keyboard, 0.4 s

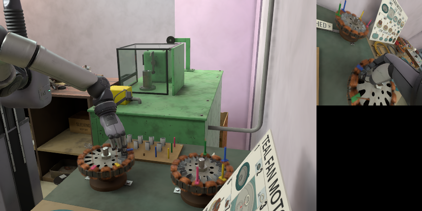R -114 367 720, 14 98 10, 35 5 -94, 6, tips 12 26 105, 13 51 106, 6 37 59, -8 35 53. Base. Camera 449, -1 31 95, 100 3 0

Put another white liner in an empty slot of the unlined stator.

> a9 r50 w16 k1 e6 z11 thumb 0 -4 0 index 1 6 0 middle 0 0 2 ring 0 -1 2
